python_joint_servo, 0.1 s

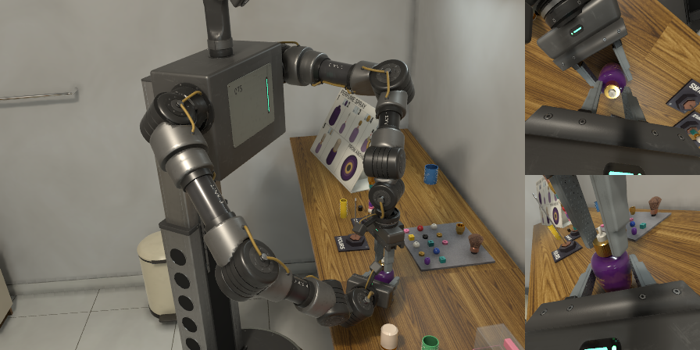R joints 48 25 -99 69 0 34 -134, 496 4 39, 5 97 -24, 100 -5 0, 58. L joints 91 -7 -126 81 -54 6 -133, 495 1 91, 0 0 -100, -73 68 0, 36. Torso joints 836. Base. Camera 821 -1089 907, -47 76 -44, 87 50 -7
right.servo_j([0.844, 0.429, -1.721, 1.207, -0.001, 0.592, -2.342])
right.gripper.move(0.058)
left.servo_j([1.584, -0.120, -2.198, 1.420, -0.948, 0.103, -2.320])
left.gripper.move(0.036)
torso.move(0.836)
base.move(0.000, 0.000, 0.000)

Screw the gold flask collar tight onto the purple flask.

right.servo_j([0.844, 0.429, -1.722, 1.207, -0.002, 0.592, -2.341])
right.gripper.move(0.044)
left.servo_j([1.536, -0.092, -2.105, 1.402, -1.039, 0.051, -1.911])
